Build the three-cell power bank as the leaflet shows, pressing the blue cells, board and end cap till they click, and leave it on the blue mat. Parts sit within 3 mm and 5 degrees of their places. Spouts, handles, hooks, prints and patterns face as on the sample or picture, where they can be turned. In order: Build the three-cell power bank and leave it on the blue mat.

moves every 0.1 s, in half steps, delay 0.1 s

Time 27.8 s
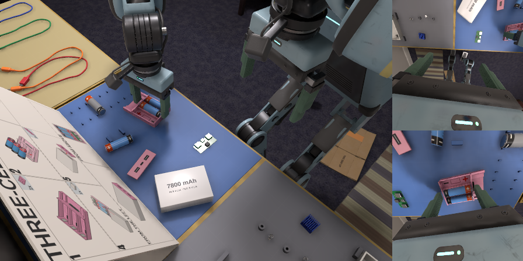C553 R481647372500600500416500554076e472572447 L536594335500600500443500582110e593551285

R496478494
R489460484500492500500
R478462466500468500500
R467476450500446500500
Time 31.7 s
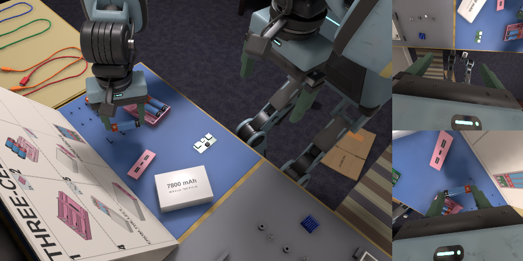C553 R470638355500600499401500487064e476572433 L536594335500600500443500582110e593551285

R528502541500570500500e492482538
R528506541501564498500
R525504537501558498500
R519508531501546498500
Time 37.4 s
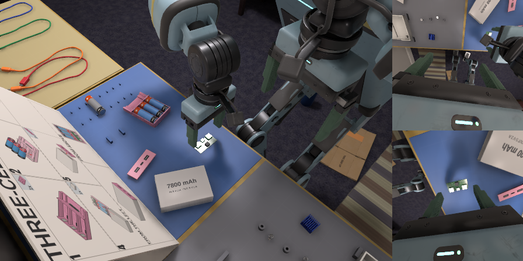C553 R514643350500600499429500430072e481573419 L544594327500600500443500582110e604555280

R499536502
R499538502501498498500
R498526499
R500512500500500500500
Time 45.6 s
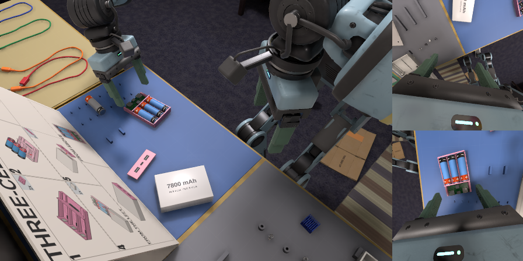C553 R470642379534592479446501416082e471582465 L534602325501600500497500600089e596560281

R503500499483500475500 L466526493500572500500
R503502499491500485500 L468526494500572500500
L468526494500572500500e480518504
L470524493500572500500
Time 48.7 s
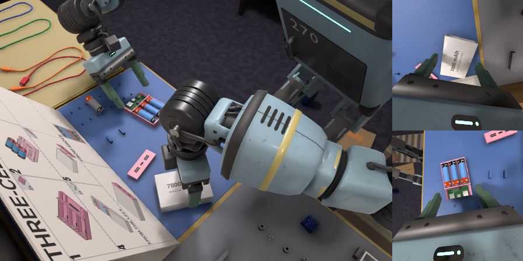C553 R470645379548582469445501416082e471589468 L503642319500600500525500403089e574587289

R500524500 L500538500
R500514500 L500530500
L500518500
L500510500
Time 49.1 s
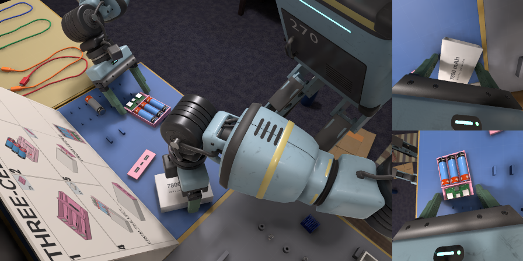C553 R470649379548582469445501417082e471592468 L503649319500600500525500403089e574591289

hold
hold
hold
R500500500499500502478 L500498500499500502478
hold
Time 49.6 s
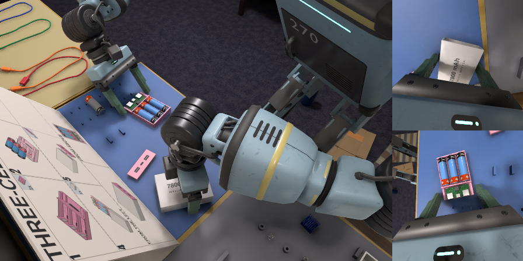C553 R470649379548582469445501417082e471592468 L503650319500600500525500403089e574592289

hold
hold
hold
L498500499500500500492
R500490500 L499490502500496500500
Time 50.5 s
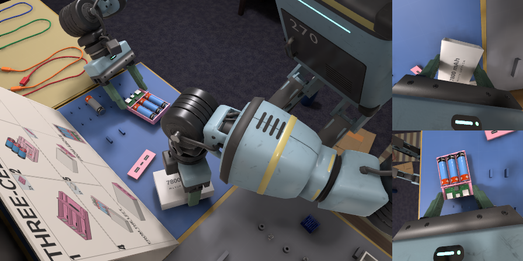C553 R470644378548582470446500416068e471590467 L502645321499600500534500406074e573588289

R479484469498486499500e498490442 L494488532501440498500
R484496477500492500500 L494494532500440500500
R492500490 L496496533500442500500
L497498531500442500500
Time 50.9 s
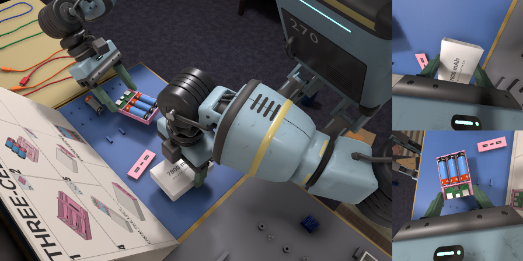C553 R465640372552582475456500410068e471588455 L501642327500600500571500429074e570587292

R500500500498500499500 L496500529500440500500e489498510
L496500529500440500500e489496510
L496498529500440500500e488498512
L496498529500440500500e485500515
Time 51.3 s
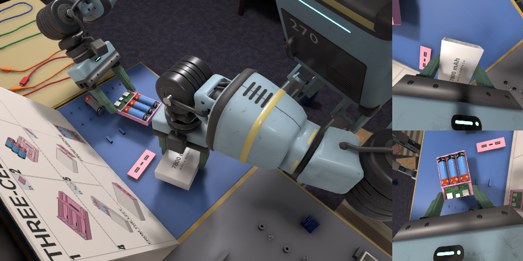C553 R465640371552582475457499410068e471589455 L500641334500600500594500467074e567587295

L496500529500440500500e485502515
R500500500 L497502527500440500500e488502512
L494500528500440500500
L496500529500440500500
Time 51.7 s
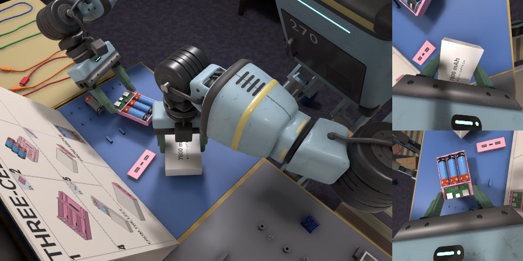C553 R465640371552582475457499410068e471589455 L500641340500600500599500512074e564587298

L496500529500440500500
L495498531499440502500
L494498532499440502500
L496500533502442501500e486498518
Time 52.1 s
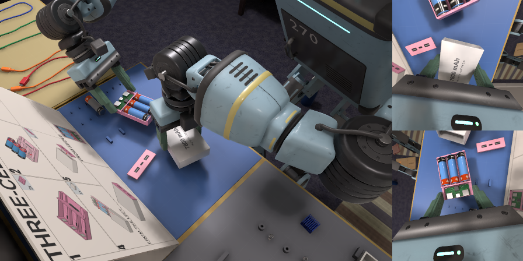C553 R465640371552582474456499410068e471589455 L498641346500600500584500555074e561588301

L495500535502442501500e485496519
L496500533500450500500
L496500529500462500500
L495500520500476500500
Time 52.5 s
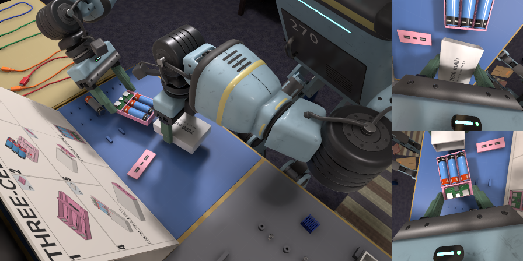C553 R465640371552582474456499410068e471589455 L498641354500600500554500584074e558588306

L499500508500488500500
L501500503
hold
hold
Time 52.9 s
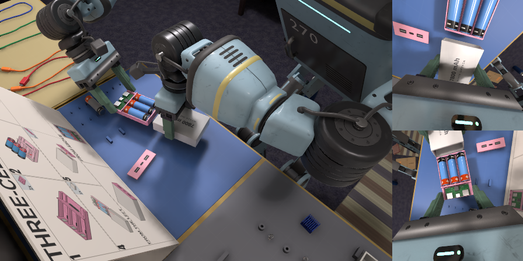C553 R465640371552582474456499410068e471589455 L497641357500600500544500590074e557588307

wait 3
R506498501
R511496500
R512496497
R513498495
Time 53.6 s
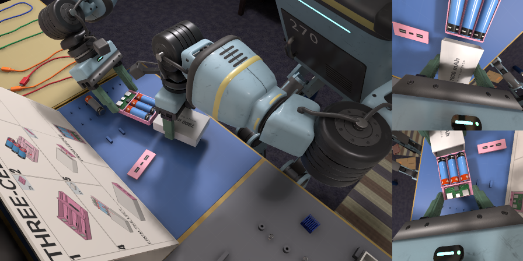C553 R466640371552582474456499410068e471589455 L497641357500600500544500590074e557589307

R513500495
R511500496
R511500494
R512500492
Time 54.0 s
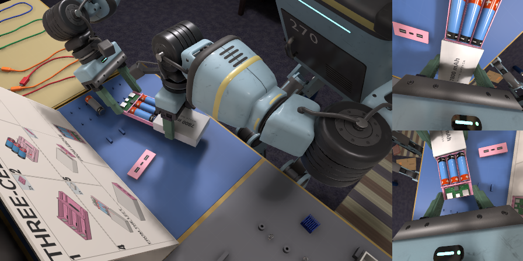C553 R469640370552582474456499410068e471589456 L497641357500600500544500590074e557588307

R514500493
R515498491
R514498493498498499500
L496498505502498501500
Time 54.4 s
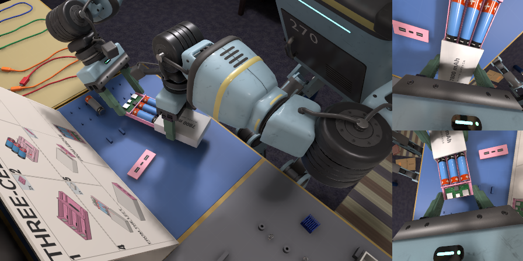C553 R470640369551582475456499410068e471588455 L498642356501600499544500590074e557589307

hold
hold
R497498501
R486498507
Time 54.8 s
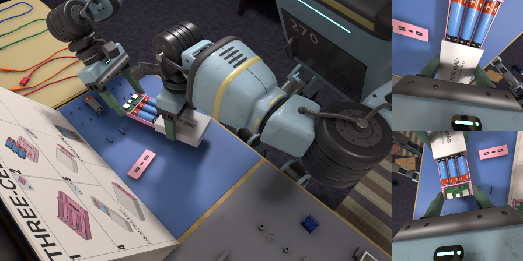C553 R470640369551582475456499410068e471588455 L498642356501600499543500590074e557589307

R477500512
R474500515
R477500512
R489498504
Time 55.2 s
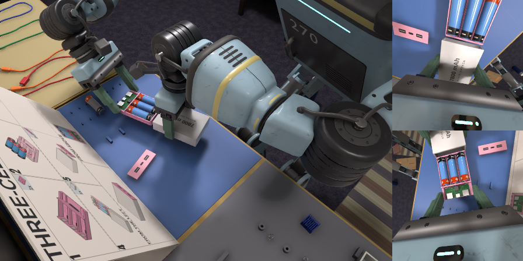C553 R466640372552582474457499410068e471589456 L497641357500600500543500590074e557589308

hold
hold
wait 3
R505500498
R509502495
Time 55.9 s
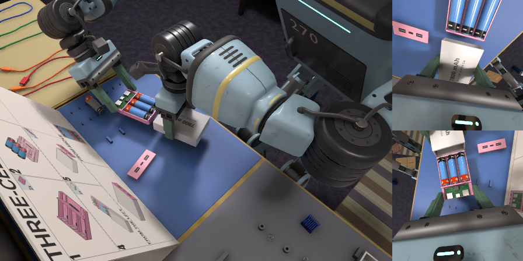C553 R466640372552582474457499410068e471589456 L497641357500600500543500590074e557589307

R511502496
R511500496
R511500496
R511500494
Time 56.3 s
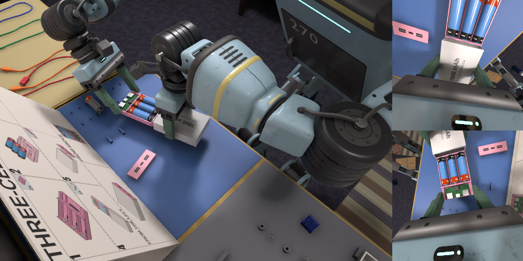C553 R468640370552582474457499410068e471589456 L497641357500600500543500590074e557589307

R511498494
R511498494
R511498496e499492497
R511500494
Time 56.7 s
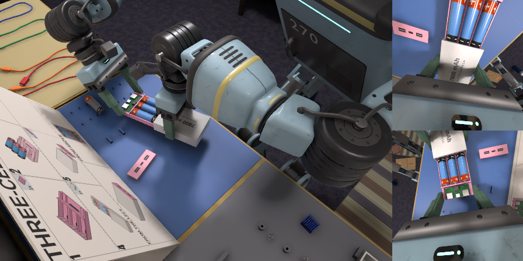C553 R470640370551582475457499410068e471589455 L497642357501600500543500590074e557589307

R511500494
L495498502
hold
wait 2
R513500495
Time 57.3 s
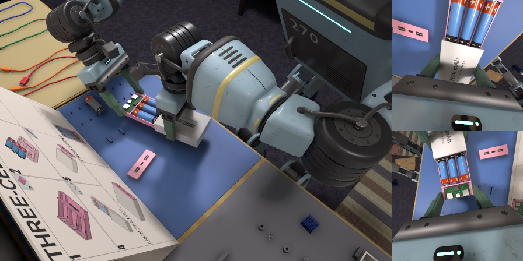C553 R470640369551582475456499410068e471588455 L498642356501600499543500590074e557588307

R517500492
R520500489
R520500489
R520500489
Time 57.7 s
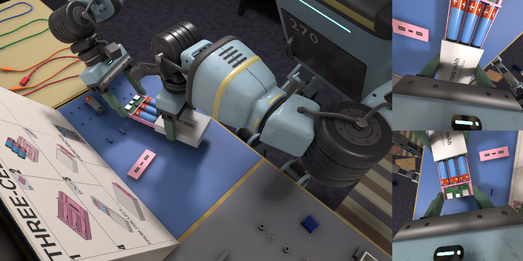C553 R472640369551582475456499410068e471588455 L498642356502600499543500590074e557588307

R520500489
R522500490
R521500492
R519500491
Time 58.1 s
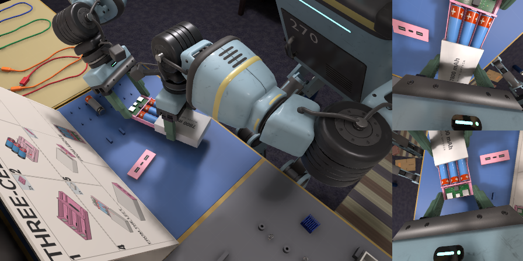C553 R474640367551582475456499410068e471588455 L498642356502600499543500590074e557588307

R519500491
R520500489
R520500489
R520500489
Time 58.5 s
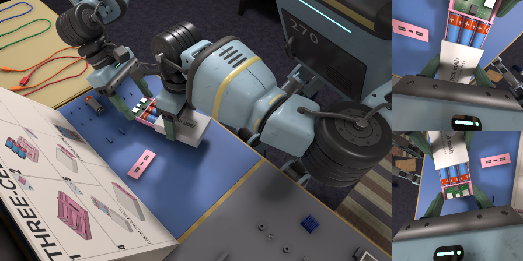C553 R476640366551582475456499410068e471588455 L498642356501600499543500590074e557588307

R522500490
R522500490
R519500491
R519500491
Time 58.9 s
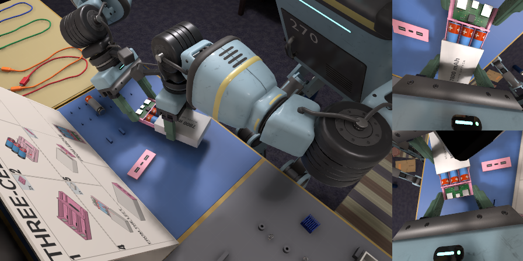C553 R479640365551582475456499410068e471588454 L498642356501600499543500590074e557588307

R520500489
R522500490
R522500490
R520500489
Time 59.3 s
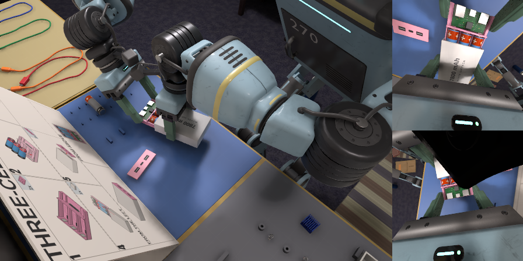C553 R481640364551582474456499410068e471588454 L498642356501600499543500590074e557588307

R520500489
R522500490
R522500490
R519500491
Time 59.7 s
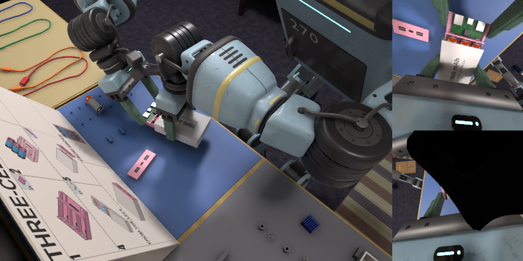C553 R483640363551582474456499410068e471588453 L498642356501600499543500590074e557588307

hold
hold
hold
R509500495499498497510
R509500495499498497508
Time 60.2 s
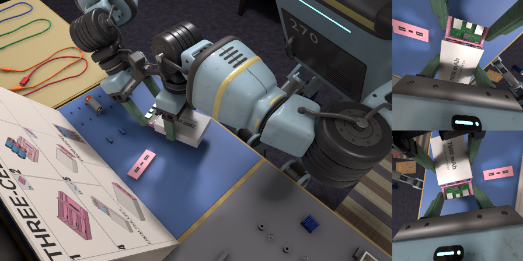C553 R484640363551582475457499410068e471588453 L498642356501600499543500590074e557588307

hold
hold
R491502505498502495500
R472504514494502484500
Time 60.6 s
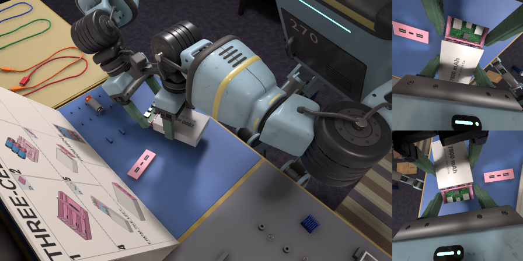C553 R485640362552581475457499410076e471589452 L497641357500600500543500590074e557588308

R460506521490500478500
R462506520491500481500
R475504513493500486500
hold
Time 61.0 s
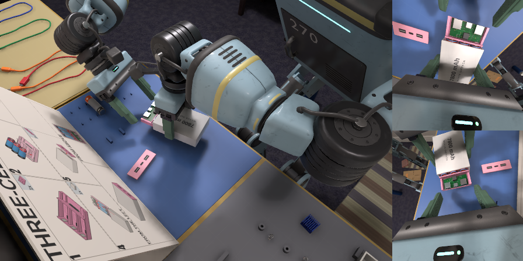C553 R477641366564571469457500410076e471594455 L497641357500600500543500590074e557588308

hold
hold
R499500502
hold
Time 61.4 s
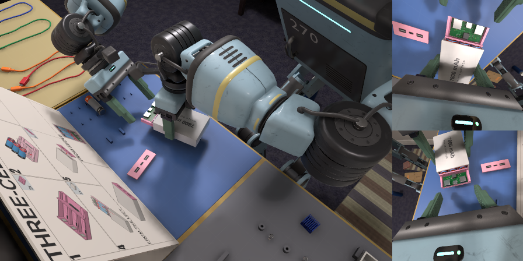C553 R477641366564570469457500410076e471595455 L497641357500600500543500590074e557588307

R500500500500500500460
R500500500500500500460
R500500500500500500464
hold
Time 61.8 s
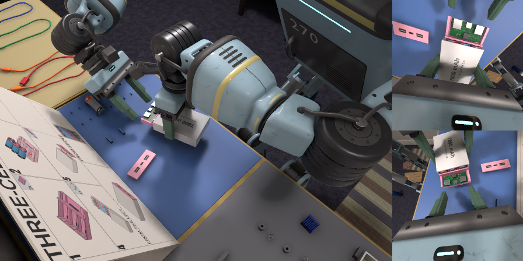C553 R477641366564570469457500410044e471595455 L497641357500600500543500590074e557588308

hold
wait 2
R505500498
R511500494
R517500492
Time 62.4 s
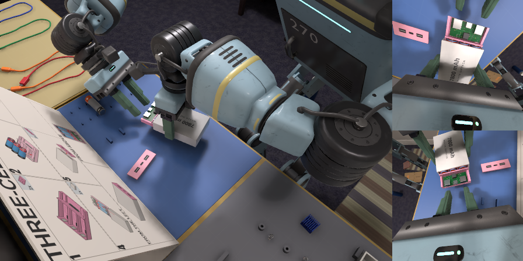C553 R477641366564570469457500410030e471595455 L497641357500600500543500590074e557588308

R520500489e499492497
R522500490
R525498487500500500500
R532498483
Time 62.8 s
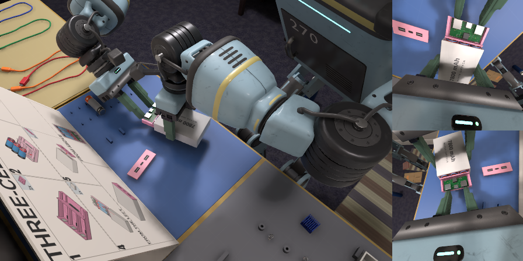C553 R480642365564571469456500410030e471594455 L498642356501600500543500590074e557589307

R534500482
R534500482
R533500484
R535500485
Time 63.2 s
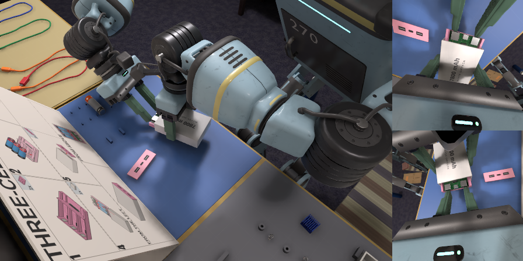C553 R485641362563571469456500410030e471594454 L498642356501600500543500590074e557589307

R533500484
R533498484
R533498484
R528498486
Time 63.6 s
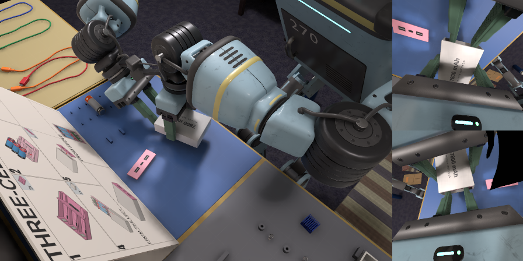C553 R489642360563571469456500410030e471594453 L498642356502600499543500590074e557589307

hold
R500498500
R474498515
R466500518
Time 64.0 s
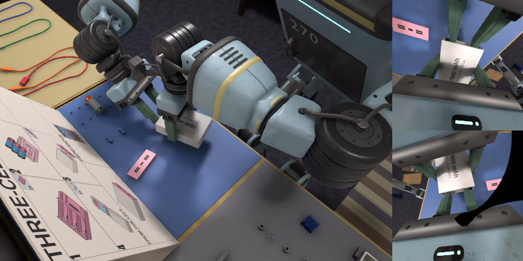C553 R489641360563572470457500410030e471594452 L498641356502600499544500590074e557588307

R471500516
R486500507
hold
hold
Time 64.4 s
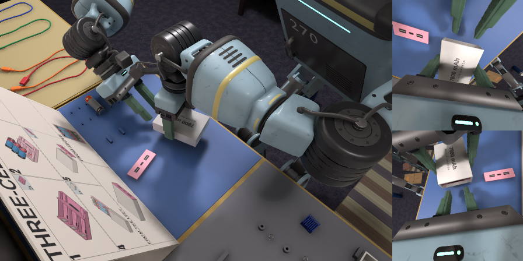C553 R484641363564571469457500410030e471594454 L497641357500600500543500590074e557589307

hold
R500498500500500500540 L505494498505500513500
R499498497500500500540 L511488494512502527500
R499490482502500505540 L515486491519502541500
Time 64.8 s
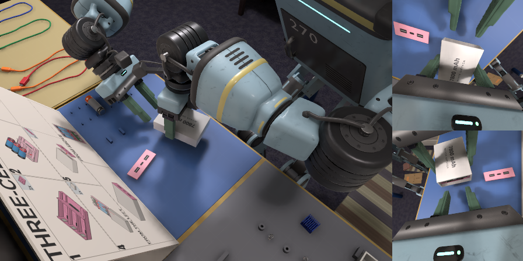C553 R483641363564570469457500410044e471594454 L498641356493600503543501590074e558589305

R498484464506502511538 L514484493525500553500
R494490445516502529500 L516482494529500557500
R490500430523504546500e512438409 L517480492531500558500e603546432
R488502424528504554500 L517480490528500559500
